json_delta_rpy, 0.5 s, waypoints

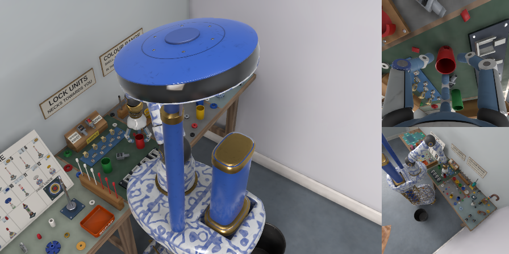R 420 -179 64, 0 0 -100, -63 78 0, 53, tips 0 -34 146, 30 17 146, -30 17 146. Base. Camera -475 653 1376, 40 -56 -72, -81 -58 0

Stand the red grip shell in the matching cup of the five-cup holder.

{"arm": {"position": {"x": 0.1, "y": 0.0, "z": -4.2}, "rotation": {"roll": -0.1, "pitch": -0.2, "yaw": -0.1}, "grip": 0.31, "thumb": {"thumb_x": 0.0, "thumb_y": 4.0, "thumb_z": 0.0}, "index": {"index_x": -6.0, "index_y": -3.5, "index_z": 0.0}, "middle": {"middle_x": 4.0, "middle_y": -2.0, "middle_z": 0.0}}}
